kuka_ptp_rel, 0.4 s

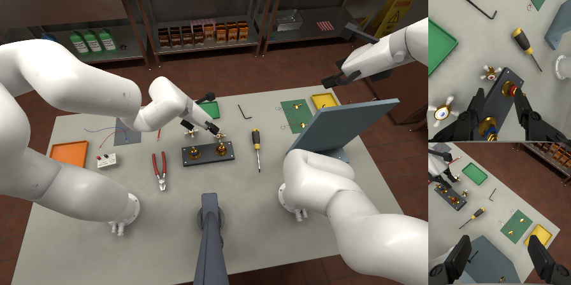R joints -23 -50 -11 141 24 79 -79, 336 -395 366, 40 38 -83, 71 -70 2, 89. L joints 22 -3 25 146 66 28 -57, 333 -18 118, -4 -56 -83, -70 -58 42, 50. Camera -96 -5 789, 47 -3 -88, -7 -100 0

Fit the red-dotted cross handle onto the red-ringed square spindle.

L: PTP_REL {A1 1.64, A2 1.30, A3 1.62, A4 1.45, A5 11.00, A6 -7.30, A7 7.06}
